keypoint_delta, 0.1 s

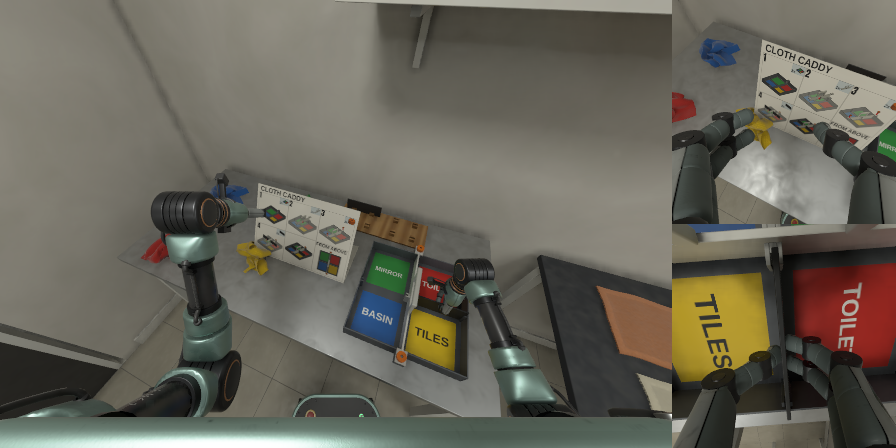R 359 753 298, 1 100 3, 38 -3 92, 0, tips 0 -9 145, 12 7 146, -12 8 146. L -239 428 414, 0 72 69, 100 0 0, 59, tips 0 39 146, 12 -38 147, -12 -38 147. Base. Head 0 49. Camera 1620, 0 75 66, 100 0 0

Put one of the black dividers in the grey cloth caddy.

R499502500t500520490i500485493m500485494 L500500500504501501495501501t500500500i500500500m500500500 B500500500
